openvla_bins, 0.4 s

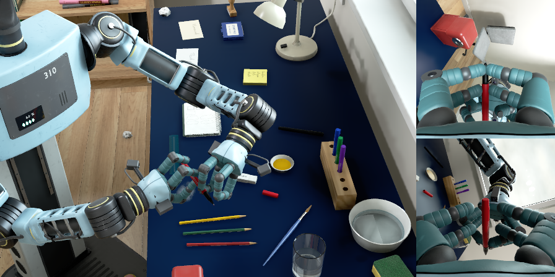R -26 65 1292, 83 -43 36, 7 -56 -83, 29, tips 19 -22 109, 19 22 109, -19 22 109, -19 -22 109. L -4 127 1254, -50 82 -27, -18 -41 -90, 0, tips 19 7 108, 19 -7 108, -19 -12 110, -19 11 110. Camera 1150, -4 -75 -66

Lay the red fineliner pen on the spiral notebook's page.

108 139 119 128 128 128 65 128 128 128 128 128 128 128 128 128 128 128 128 128 127 130 128 128 128 0 128 128 128 128 128 128 128 128 128 128 128 128
